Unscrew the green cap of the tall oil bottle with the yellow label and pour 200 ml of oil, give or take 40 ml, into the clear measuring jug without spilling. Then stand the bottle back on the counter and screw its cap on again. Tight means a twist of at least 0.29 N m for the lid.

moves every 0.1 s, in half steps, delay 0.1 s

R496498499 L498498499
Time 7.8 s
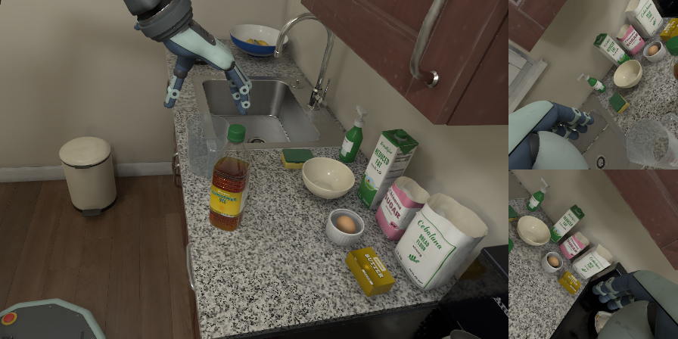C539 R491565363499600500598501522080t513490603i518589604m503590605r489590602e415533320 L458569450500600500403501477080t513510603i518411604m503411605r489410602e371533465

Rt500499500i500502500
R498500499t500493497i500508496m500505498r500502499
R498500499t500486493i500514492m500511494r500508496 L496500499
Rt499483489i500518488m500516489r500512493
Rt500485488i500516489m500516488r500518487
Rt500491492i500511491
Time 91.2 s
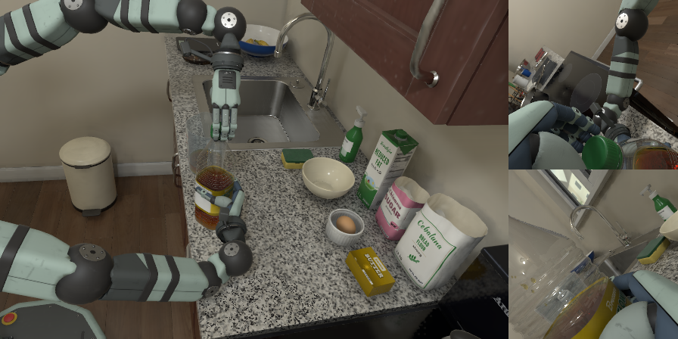C539 R494643408428492569569502572074t513497604i518588605m504579606r490582604e448627333 L494602409500600500487500599051t513492604i517429605m503428606r489430603e420563443

R488498505497522501500 L494498500500462500500
R487498502499532502500 L494498498500446500500
R489500496501540503500 L496498499500436500500e476474528
R489500494499544502500 L496498499500434500500
R491502495499542502500 L496500499503438499500
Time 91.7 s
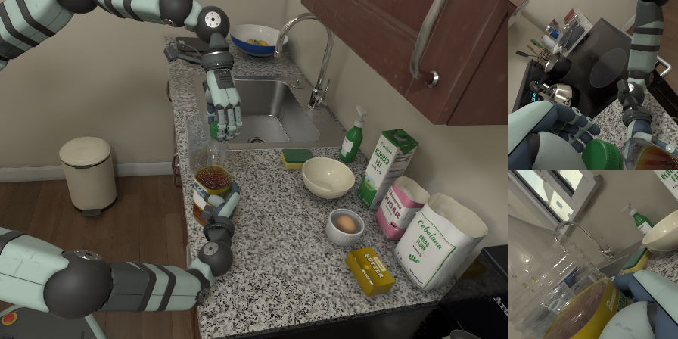C539 R493643409445492583583502555074t514496604i517588605m504579606r490582604e451615321 L493602408499600499451500587050t513492604i518430605m503430606r489430603e414556451

R493502496499534502500t507535498i497478504m499486499 L496498499503452499500
R495502496497522501500 L498498499500468500500
hold
R498502499499504502500
hold
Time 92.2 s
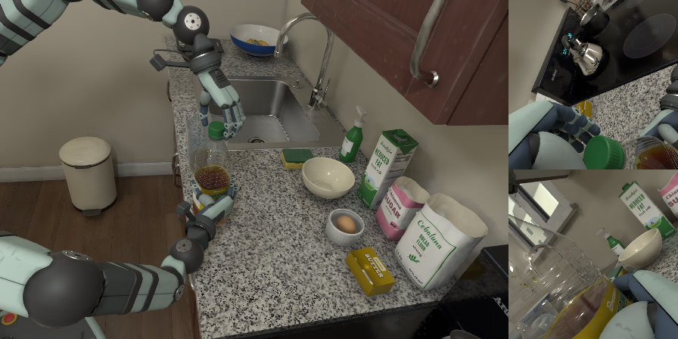C539 R493643409467492594594502533075t514496604i517590604m504579607r490582604e452608315 L493602408500600499422500562049t513492604i518430605m503430606r489430603e410552453

hold
hold
hold
L499498497
hold
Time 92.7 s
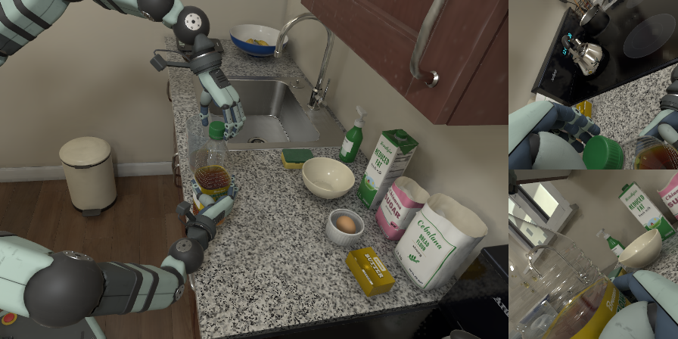C539 R493643409467492594594502533075t515496604i517590604m503578607r490582604e452608315 L493602408500600500422500563049t513492604i518430605m503430606r489430603e410552453

hold
L498500499
hold
Lt500498500i500501500m500502500r500502500
Rt505535498m500488498 Lt500495500i500505500m500505500r500505500
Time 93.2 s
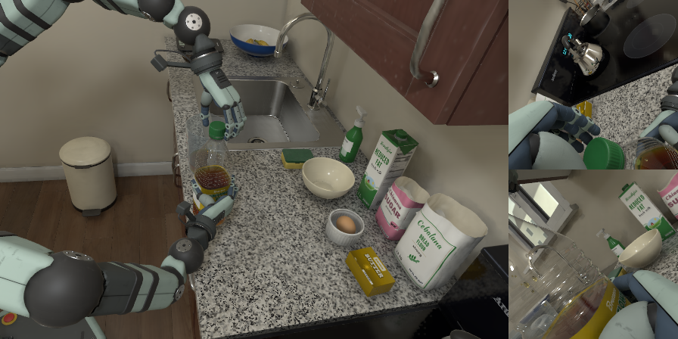C539 R493643409467492594594502533075t515496604i517590604m503578607r490582604e452608315 L494602408500600499422500563049t513492604i518430605m503430606r489430603e410552452

L496500499m500505500
Lt500495500i500505500m500505500r500505500
L498500499t500496500i500505500m500506500r500506500
Lt500496500i500505500m500506500r500506500
Lt499496500i500505500m500506500r500506500
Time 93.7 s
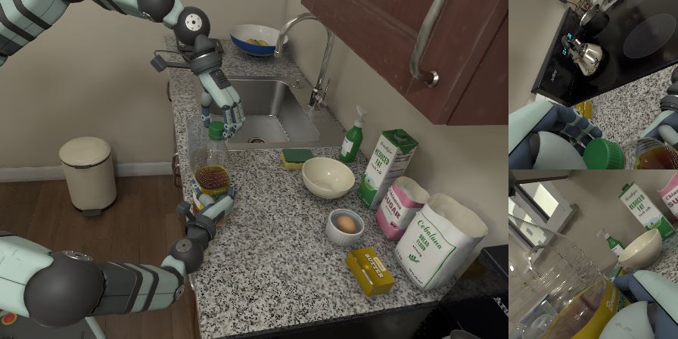C539 R493643409467492594594502533075t514496604i517590604m504578607r490582604e452608315 L494602408500600499422500563038t513487604i518435605m503436606r489436603e410552452

Lt499496500i500505500m500506500r500506500
Lt500501500i500505500m500501499r500506500
Rt504535498i498475504m499487498 Lt500499500i500501500m500502499
Lt501487498i500505499m500504499
L496500501500506500500t502474493i500511497m501508498
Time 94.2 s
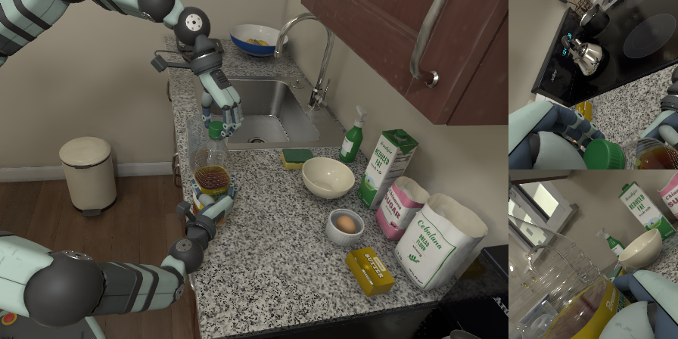C539 R493643409467492594594502533075t514496604i517589604m504578607r490582604e452608315 L494602408500600499422500563033t513487605i518441606m503441605r489445603e411552452

L496500501500514500500t503466488i499517494m501511496
L497500501500524500500t501475493i499514496m501510497
L497498501500530500500t499478493i499513496
L497498501500532500500t498475492i500515495m501511496
L496500499500532500500t498471490i500517495
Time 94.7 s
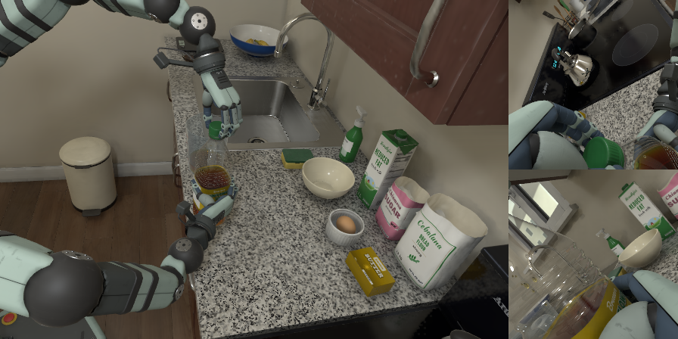C539 R493643409467492594594502533073t514496604i517586605m503579606r490582604e452608315 L494602408500600500433500574028t516482604i517441605m503441606r489446603e412553452

Ri498480503 L496498499500532500500t497470489i500518494m501511496
L496498499500530500500
L496498499500524500500t493471489i499519494
L496498501500518500500
L496498501498512499500t490472489i500519494
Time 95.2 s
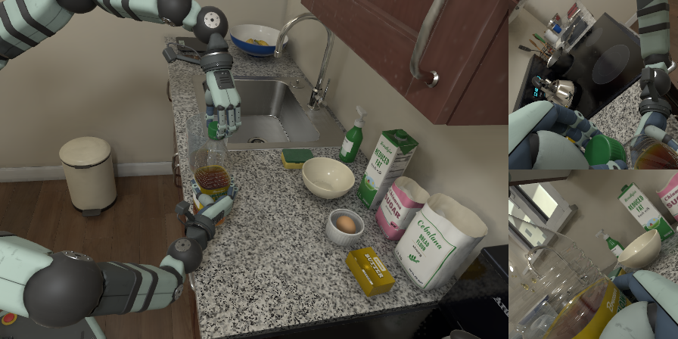C539 R493643409468492594595502532073t514496604i517586605m503579606r490582604e452608314 L494603408500600500454500589027t521481604i517441605m503442605r489446603e415556449

hold
Lt488472489
hold
hold
L496498499500508500500t486472489
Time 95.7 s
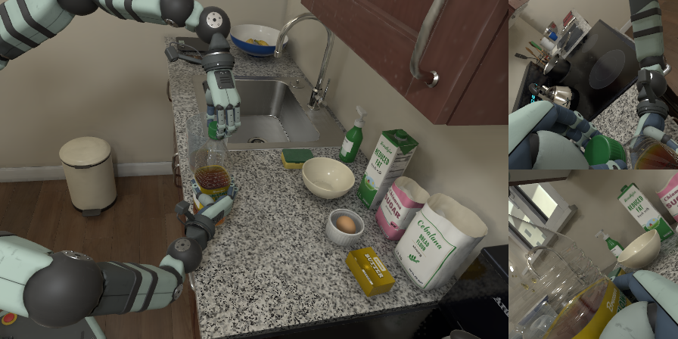C539 R493643409468492595595502532073t514496604i517586605m503579606r490582604e452608314 L494603408500600499458501591026t521481604i517440605m503442605r489446603e415557449

L496498501500514500500
L496498501500516500500
L494498498500518500500t484472489
L494498498500514500500
L496498499500510500500
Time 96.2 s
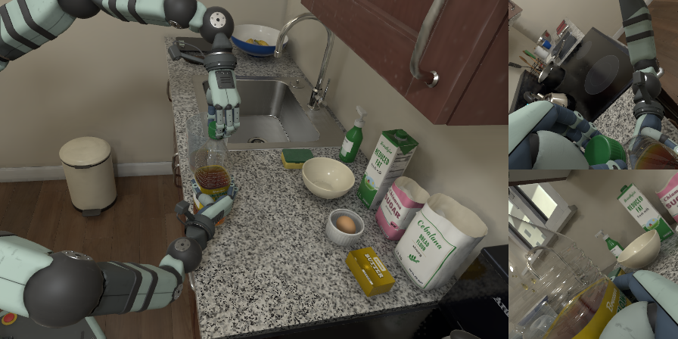C539 R493643409469492595595502531073t514497604i517586605m503579606r490582604e452608314 L494603408500600499466501594026t521480604i517441605m502442605r489446603e416558448

L496498501
hold
hold
hold
R499504497t502520501i499489502m500492499 Lt494484496i501511497m501506498
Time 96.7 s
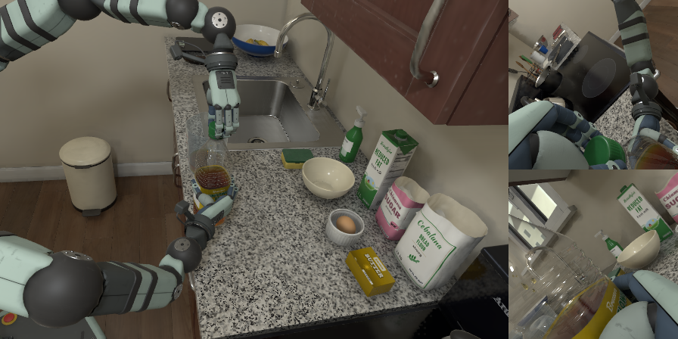C539 R493643409469492595595502531073t514497604i517586605m503579606r490582604e452608314 L494603408500600499468500595026t520480604i517440605m502442605r489446603e417559448

Rt500502500i500499500m500499500 Lt499499500i500501500m500501500
Rt500499500i500501500m500501500r500501500 Lt500501500i500499500m500499500r500499500
hold
Rt500500501i499499501m499500500r500502500 Lt498500500i500499500m500499500r500498500
Rt499501501i499498501m499500500r500502500 Lt498501500i500499500m500499500r500498500
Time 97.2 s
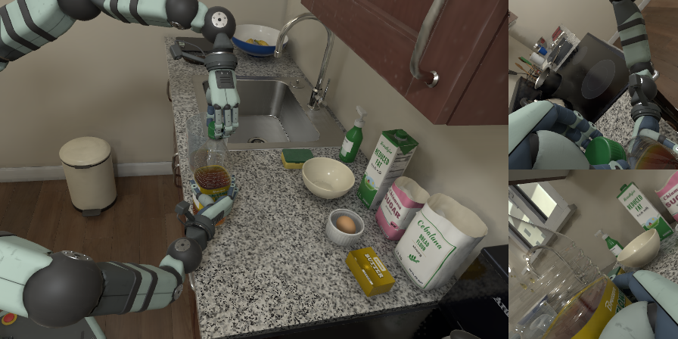C539 R493643409468492595595502532080t514493604i519590604m504581606r490583604e452608315 L493602408500600499469501595030t523482604i517439605m502441606r489446603e417559447

Rt499499500i498500500m500504500r500505499 Lt498504500i500495500m500495500r500495500
Rt499497499i498502498m500510499r500510497 Lt494508500i500492500m501490500r500491500
Rt498494497i498508495m500515496r500512495 Lt491512500i501490500m501489500r500486500
Rt497490494i499509493m500514494r500514493 Lt489515499i501489500m501489500
Rt498488491i499513489m500510493r500513491 Lt495511500i501490500m501491500r500488500
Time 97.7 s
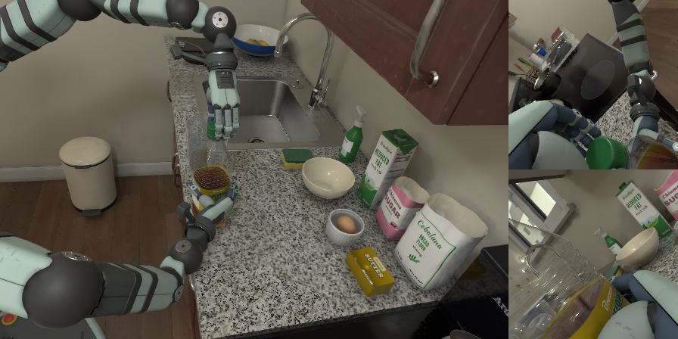C539 R493643409468492594595503532080t514486602i517594602m503590605r490592601e452608314 L493602408500600499470500595045t517489604i517432605m503432606r489436603e417559447

Rt500489492i500510492m500507495 Lt499505500i500494500r500491499
Rt499493493i501503497m500504497r500505496 Li500498500
Ri501498502r500501500
Rt500502501i501495503r500499502 L496500501t500499500i500501500
R496498501t501505504i500497503r500497502
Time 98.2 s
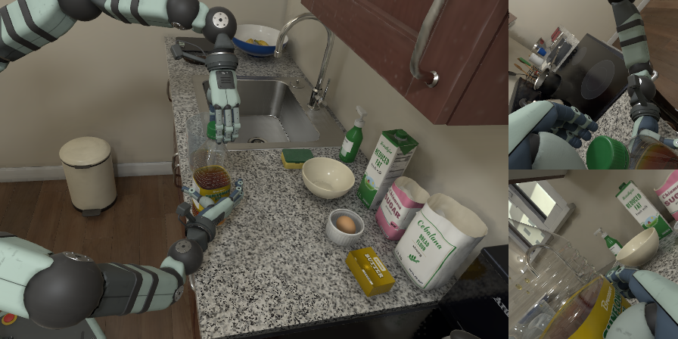C539 R493644409468492594595503532080t512472591i517604594m503602598r490605593e452608314 L494602408500600499470500595063t513499604i517423605m504424606r489423602e417559447

hold
Rt500504503
hold
hold
R498498499 L496496501
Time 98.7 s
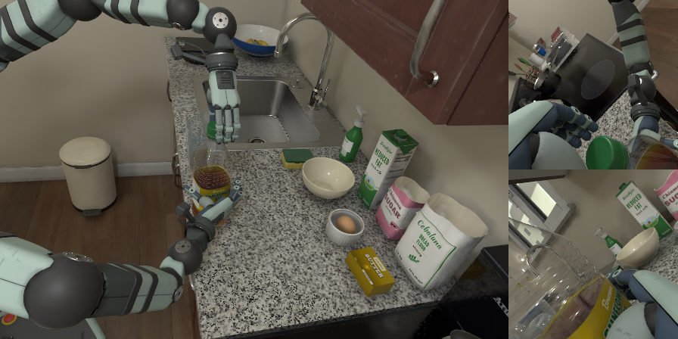C539 R493644409468492594595503532080t513477596i518601597m503602598r490602595e452608314 L494603408500600499470500595062t513499604i517423605m504424606r489423602e417559447

R500498494 L496490501
R504498482t500499500 L496480501
R508498469 L496468501
R514498456 L492456506500498500500
R519498443 L481446519502490501500
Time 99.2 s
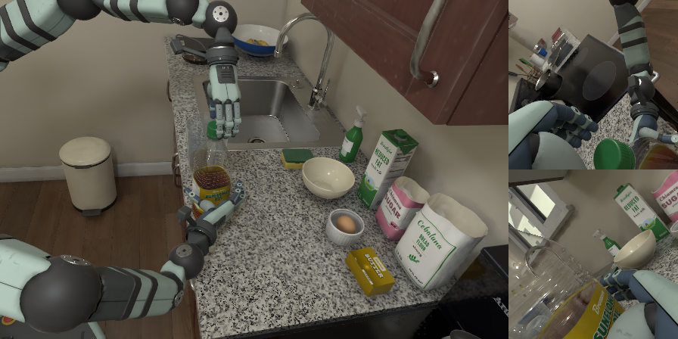C539 R494644405468492594595503532080t512478596i518601597m503602598r490602595e451608312 L494599408500600499470501595062t513499604i517423605m504424606r489423602e417558446

R520494437 L469444536502482501500
R519484435 L455454555500472500500
R518472439 L445464564498468499500
R515466446 L444468568500466500500
R511468459 L448470563500468500500e446478550
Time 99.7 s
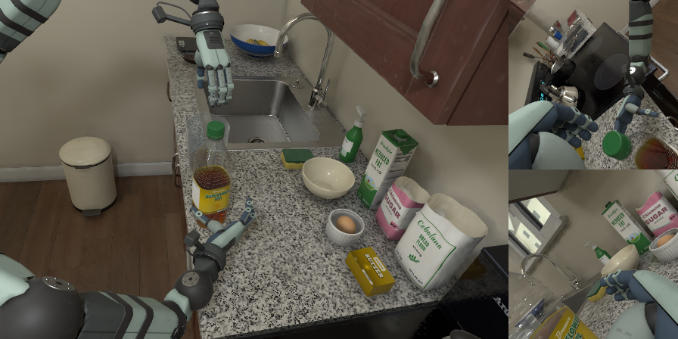C539 R500641388468492594595503532080t512477596i518601597m503602598r490602595e449606303 L485586419500600500452500588062t513499604i517423605m504424606r489423602e405548456

R509478473 L457474553500472500500
R504488487 L468480540500480500500
L477488526502486501500
R498496499 L485494514502492501500
L492496506
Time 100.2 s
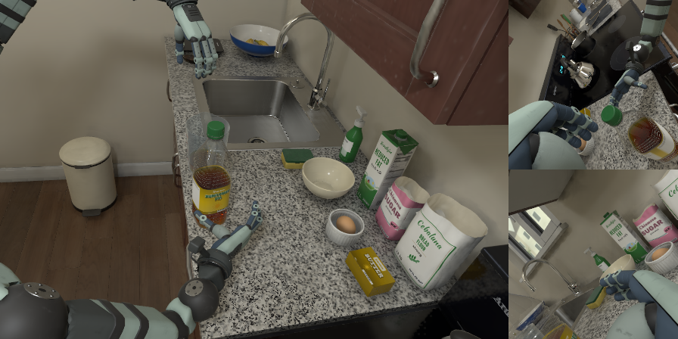C539 R502636382468492594595503532080t512477596i518601597m503602598r490602595e447604299 L476580432500600500434500575062t513499604i517423605m504424606r489423602e392543466

hold
hold
hold
hold
hold
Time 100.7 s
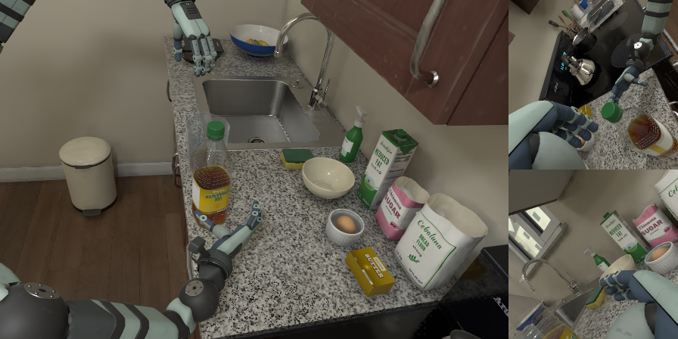C539 R503636382468492594595503532080t512477596i518601597m503602598r490602595e447603299 L475580432500600500433500574062t513499604i517423605m504424606r489423602e391542467

R497498503
hold
hold
R497500501
hold
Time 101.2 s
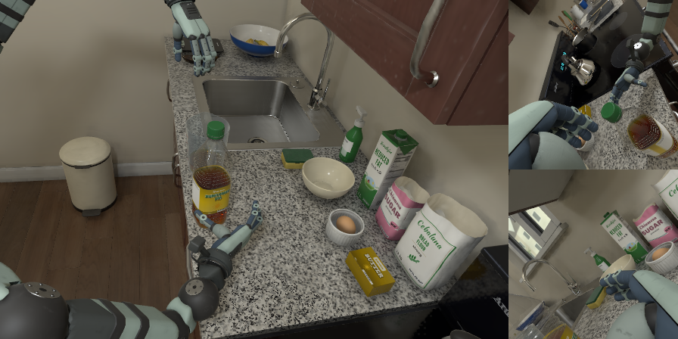C539 R503636382468492594595503532080t512477596i518601597m503602598r490602595e447604300 L475580432500600500433500574062t513499604i517423605m504424606r489423602e391542467

hold
hold
hold
hold
hold
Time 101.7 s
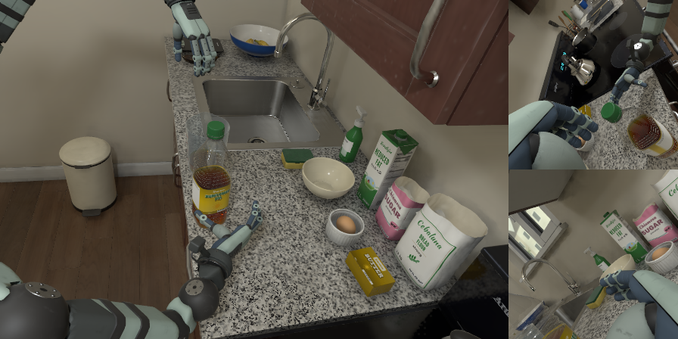C539 R503636382468492594595503532080t512477596i518601597m503602598r490602595e447604300 L475580432500600500433500574062t513499604i517423605m504424606r489423602e391542467

hold
hold
hold
hold
hold
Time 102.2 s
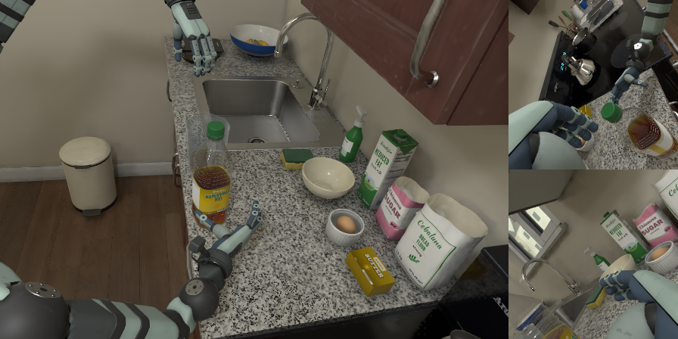C539 R503636382468492594595503532080t512477596i518601597m503602598r490602595e447604300 L475580432500600500433500574062t513499604i517423605m504424606r489423602e391542467

hold
hold
hold
hold
hold
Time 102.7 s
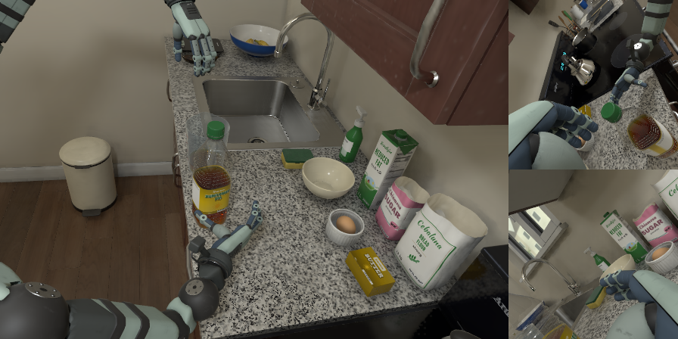C539 R503636382468492594595503532080t512477596i518601597m503602598r490602595e447604300 L475580432500600500433500574062t513499604i517423605m504424606r489423602e391542467

done
